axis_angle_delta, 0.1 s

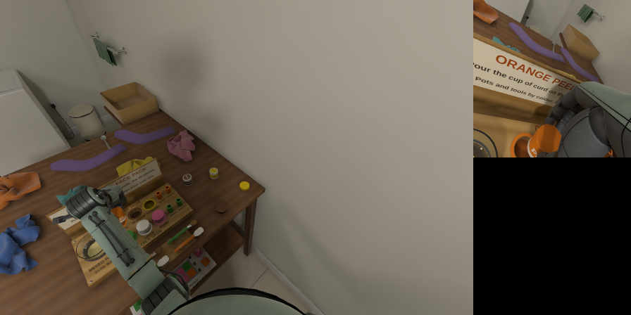R 542 468 103, 0 1 -100, 95 31 0, 39, tips 20 25 149, 31 84 150, 8 83 150, -13 51 67. Base. Head 0 44. Camera 112 0 814, 72 0 -70, 0 -100 0

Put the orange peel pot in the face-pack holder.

position: -0.4 1.0 -2.0; rotation: 1.00 0.00 0.00 1.0; gripper: 2.5; thumb: 0.2 2.8 -0.7; index: -0.2 -1.5 -0.3; middle: 0.0 -1.3 -0.5; ring: 0.0 0.0 0.0
base: 0.0 0.0 0.0
